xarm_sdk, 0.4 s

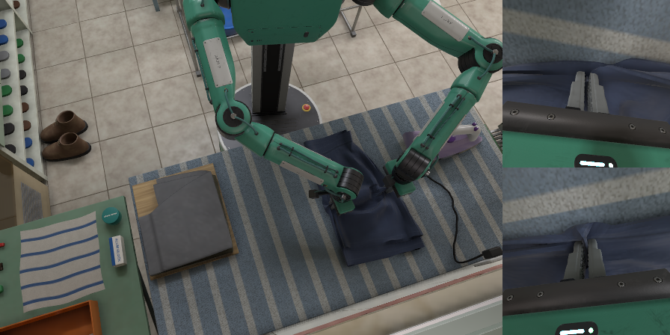R 632 143 837, 0 0 -100, -97 -23 0, 7. L 587 337 841, 0 0 -100, 97 24 0, 6. Base. Camera 973 -144 2037, -38 2 -93, 6 100 -1
right.set_servo_cartesian([631.6, 143.3, 836.8, 179.9, -0.2, -76.5])
right.set_gripper_position(52)
left.set_servo_cartesian([587.4, 336.6, 841.3, 179.8, 0.3, 103.9])
left.set_gripper_position(47)
base.move(0.0, 0.0, 0.0)

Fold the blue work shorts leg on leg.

right.set_servo_cartesian([631.4, 143.0, 832.0, 179.9, -0.2, -76.5])
right.set_gripper_position(37)
left.set_servo_cartesian([591.4, 317.0, 844.8, 180.1, 0.3, 103.8])
left.set_gripper_position(236)
